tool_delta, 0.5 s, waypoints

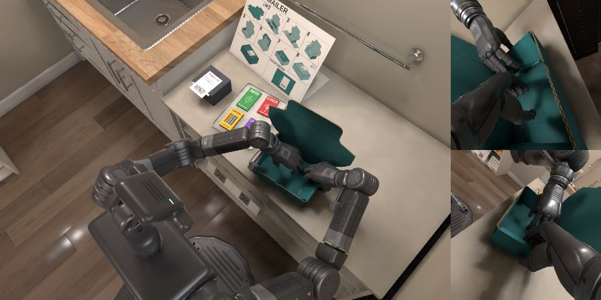R 217 1162 437, -5 100 4, -75 -7 65, 33, tips 16 28 123, 21 75 125, 4 77 125, -12 78 121, -28 75 109. L 121 1180 516, 3 99 13, -90 -3 43, 45, tips 15 -16 124, 21 -77 126, 4 -77 125, -13 -77 121, -28 -79 110. Base. Camera 1979, -8 89 45, 100 9 0

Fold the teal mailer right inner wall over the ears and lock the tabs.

R499502510502500501482t500507498i500494499m500497500r500500500l500498500 L502501512496500500506t500501500i501488501m500500500r500499500l500500500 B500500500
